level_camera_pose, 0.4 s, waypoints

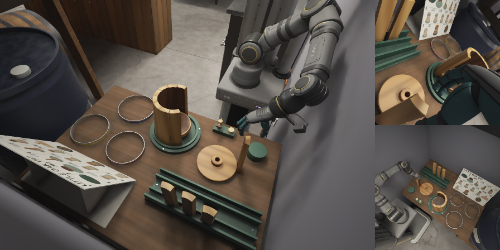R 219 531 394, 6 100 -2, -97 6 22, 51, tips 13 5 105, 20 69 105, 5 68 105. Base. Camera 1557, 1 78 63, 100 -2 0
R555633348506600498403506522051t500500500i500500500m500500500 B500500500

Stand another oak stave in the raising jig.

R555637348506600498403506522039t500507500i500492500m500492500
